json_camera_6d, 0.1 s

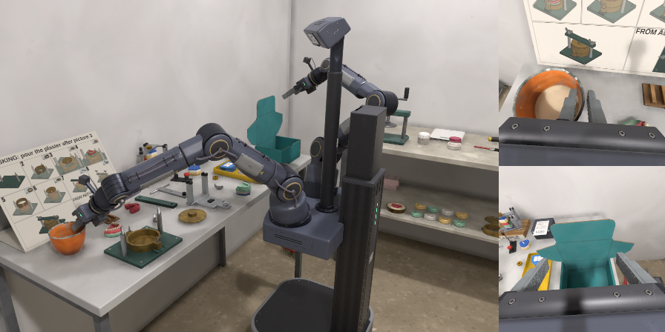R 190 -329 1838, -70 39 60, 52 -30 80, 110. L -533 186 1262, -68 55 49, 44 -22 87, 17. Base. Camera 677, -1 -94 -35
{"right": {"position": [0.190, -0.329, 1.838], "rotation": [-0.497, -0.868, -0.009, 0.518, -0.305, 0.799], "gripper": 0.110}, "left": {"position": [-0.533, 0.186, 1.262], "rotation": [-0.581, -0.808, 0.094, 0.444, -0.218, 0.869], "gripper": 0.017}, "base": [0.000, 0.000, 0.000]}

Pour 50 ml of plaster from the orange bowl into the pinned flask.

{"right": {"position": [0.190, -0.329, 1.838], "rotation": [-0.497, -0.868, -0.009, 0.519, -0.305, 0.799], "gripper": 0.110}, "left": {"position": [-0.533, 0.186, 1.262], "rotation": [-0.580, -0.809, 0.093, 0.443, -0.218, 0.869], "gripper": 0.000}, "base": [0.000, 0.000, 0.000]}
